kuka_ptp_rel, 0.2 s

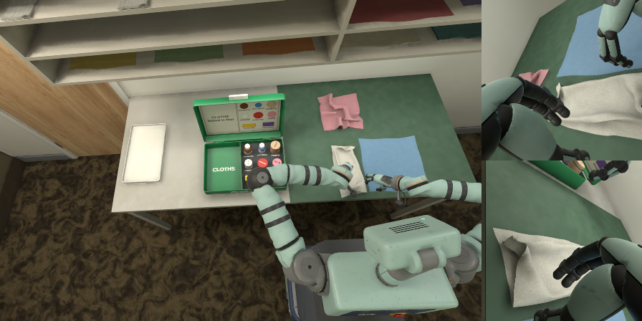R joints 77 82 -78 136 68 -49 55, 422 -160 77, 1 2 -100, 70 71 2, 37, tips 13 14 105, 18 64 105, 3 64 105. L joints 105 51 -83 123 81 -70 85, 452 -7 153, 0 0 -100, -77 64 0, 40, tips 13 -13 105, 18 -66 105, 3 -66 105. Torso joints 180. Base. Camera 94 363 1209, 40 5 -92, -3 -100 -7

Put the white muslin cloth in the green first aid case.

R: PTP_REL {A1 -1.09, A2 -0.41, A3 0.22, A4 0.47, A5 -2.62, A6 -0.22, A7 1.58}
R: GRIP(36.7)
L: GRIP(40.0)
